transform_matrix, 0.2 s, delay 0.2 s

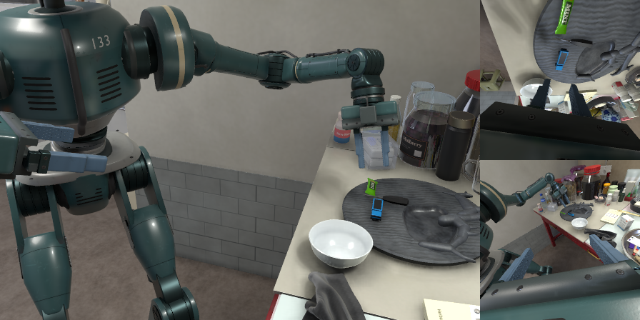R 430 -39 1093, -16 91 -39, 98 19 4, 110. L 394 536 912, 48 -15 -86, 65 72 24, 38. Camera 1022 -90 1376, -79 39 -48, 45 90 0
right matrix: -0.111 0.980 -0.163 0.430 0.374 0.193 0.907 -0.039 0.921 0.040 -0.388 1.093; gripper: 0.110
left matrix: -0.586 0.653 0.479 0.394 0.679 0.719 -0.150 0.536 -0.442 0.237 -0.865 0.912; gripper: 0.038

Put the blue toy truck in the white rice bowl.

left matrix: -0.652 0.684 0.328 0.403 0.710 0.702 -0.056 0.541 -0.268 0.196 -0.943 0.874
